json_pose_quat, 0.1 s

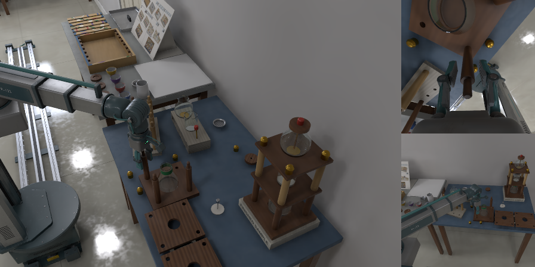R 502 -483 115, 0 0 -100, -87 -50 0, 42. Camera 297 -1339 1011, 34 66 -67, 89 -46 -1
{"arm": {"position": [0.502, -0.483, 0.115], "rotation": [0.001, -0.866, 0.500, 0.002], "gripper": 0.042}}

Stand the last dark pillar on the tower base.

{"arm": {"position": [0.502, -0.483, 0.151], "rotation": [0.002, -0.866, 0.500, 0.002]}}
